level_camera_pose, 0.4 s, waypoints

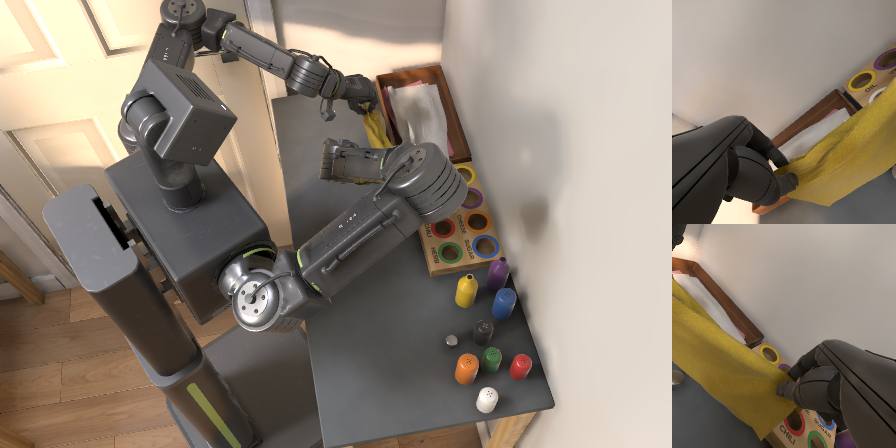R 44 1172 820, 10 99 11, 91 -14 39, 0, tips 15 52 100, 13 63 105, 5 40 56, -8 36 47, -18 35 43. L -7 1164 1009, 11 99 11, -93 14 -34, 0, tips 13 -37 103, 13 -49 104, 6 -38 53, -9 -36 47, -18 -35 43. Base. Camera 1311, -5 85 52, 100 6 0
R511793455510599511591486539000t500500500i500500500m500500500r500500500l500500500 L498791502511599511407514466000t500500500i500500500m500500500r500500500l500500500 B500500500

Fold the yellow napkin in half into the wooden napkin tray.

Rt500506497i501487497m500500499r500499500 Lt501491496i502510497r500501500
